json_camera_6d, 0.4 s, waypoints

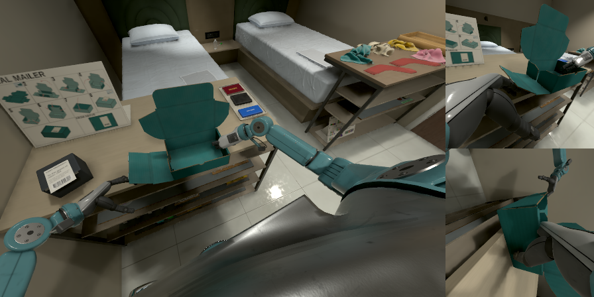R -3 -24 689, -28 4 96, -90 33 -27, 3, tips 14 47 122, 20 66 124, 4 65 125. L -313 162 516, 71 29 64, 18 81 -56, 86, tips 15 4 125, 21 -97 125, 4 -97 125. Base. Head -27 53. Camera 563, 0 -60 -80
{"right": {"position": [-0.003, -0.024, 0.689], "rotation": [0.331, 0.942, 0.060, -0.902, 0.335, -0.273], "gripper": 0.003, "thumb": [0.014, 0.047, 0.122], "index": [0.020, 0.066, 0.124], "middle": [0.004, 0.065, 0.125]}, "left": {"position": [-0.313, 0.162, 0.516], "rotation": [0.681, -0.511, -0.524, 0.177, 0.810, -0.560], "gripper": 0.086, "thumb": [0.015, 0.004, 0.125], "index": [0.021, -0.097, 0.125], "middle": [0.004, -0.097, 0.125]}, "base": [0.000, 0.000, 0.000], "head": [-0.470, 0.930]}

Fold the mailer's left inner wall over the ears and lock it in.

{"right": {"position": [-0.003, -0.016, 0.699], "rotation": [0.340, 0.937, 0.077, -0.900, 0.348, -0.261], "gripper": 0.000, "thumb": [0.018, 0.071, 0.109], "index": [0.021, 0.051, 0.119], "middle": [0.004, 0.053, 0.121]}, "left": {"position": [-0.293, 0.123, 0.509], "rotation": [0.833, -0.415, -0.366, 0.226, 0.859, -0.460], "gripper": 0.087, "thumb": [0.015, 0.004, 0.125], "index": [0.021, -0.098, 0.125], "middle": [0.004, -0.097, 0.125]}, "base": [0.000, 0.000, 0.000], "head": [-0.470, 0.930]}
